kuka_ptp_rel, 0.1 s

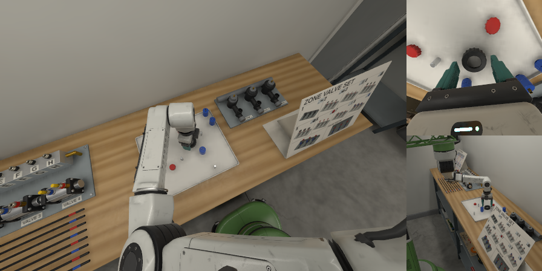R joints -77 58 103 97 -56 -82 105, 712 122 41, 0 0 -100, 76 -65 0, 73. Torso joints 594. Base. Head -28 68. Camera 492 168 629, 33 -18 -93, -47 -88 0

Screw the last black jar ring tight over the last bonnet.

PTP_REL {A1 0.05, A2 -0.43, A3 0.21, A4 -0.75, A5 0.34, A6 0.49, A7 0.14}
